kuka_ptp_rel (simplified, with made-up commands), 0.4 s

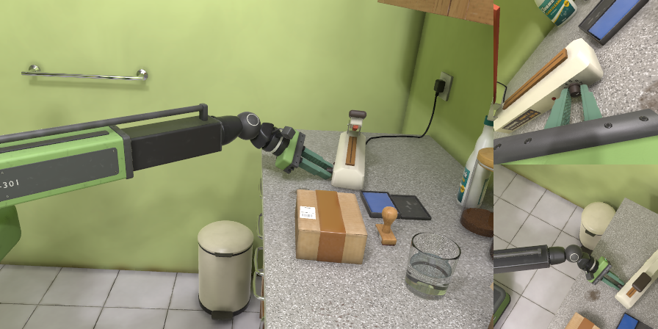R joints -37 209 -44 -43 88, 852 458 464, 87 7 -49, -21 -84 -50, 20. Torso joints 562. Camera 639 -584 940, -1 91 -41, 100 2 4

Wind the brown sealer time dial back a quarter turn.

PTP_REL {A1 -2.88, A2 33.9, A3 -8.55, A4 -12.35, A5 -10.98}
GRIP(0.1)
